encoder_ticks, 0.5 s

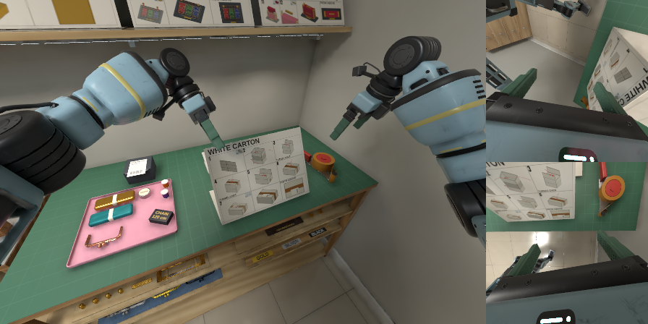R joints 89 37 -33 75 62 -112 171, 597 -344 368, 27 15 -95, 51 -86 1, 110. L joints 112 11 -84 45 128 -100 -32, 547 40 365, -37 -48 -79, 85 16 -50, 110. Torso joints 489. Base. Camera 137 -5 624, 78 -4 -62, -6 -100 0
3057,2464,1673,2902,2754,775,3999,110,3317,2172,1092,2557,3504,908,1689,110,489,0,0,2048

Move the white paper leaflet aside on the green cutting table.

3057,2464,1674,2906,2754,774,4001,110,3317,2176,1092,2562,3504,909,1691,110,489,92,-78,2092
